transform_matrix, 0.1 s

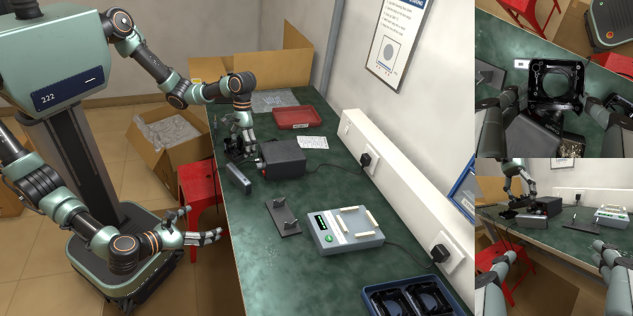R 601 -13 78, 19 93 -31, 98 -19 4, 118, tips 0 -68 146, 12 67 146, -12 67 146. L 532 299 110, 14 -21 -97, -91 36 -21, 74, tips 0 48 145, 12 -43 147, -12 -43 147. Camera 1005 -405 773, -44 63 -64, 82 57 -1
right matrix: 0.019 0.981 0.191 0.601 0.313 -0.187 0.931 -0.013 0.950 0.042 -0.310 0.078; gripper: 0.118; thumb: 0.000 -0.068 0.146; index: 0.012 0.067 0.146; middle: -0.012 0.067 0.146
left matrix: -0.389 -0.911 0.138 0.532 -0.910 0.356 -0.214 0.299 0.146 -0.209 -0.967 0.110; gripper: 0.074; thumb: 0.000 0.048 0.145; index: 0.012 -0.043 0.147; middle: -0.012 -0.043 0.147

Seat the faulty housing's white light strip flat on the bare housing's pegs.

right matrix: 0.059 0.951 0.302 0.595 0.221 -0.308 0.926 0.001 0.974 0.012 -0.228 0.076
left matrix: -0.374 -0.922 0.099 0.561 -0.908 0.343 -0.241 0.242 0.188 -0.180 -0.965 0.109; gripper: 0.060; thumb: 0.000 0.030 0.144; index: 0.012 -0.029 0.146; middle: -0.012 -0.029 0.146
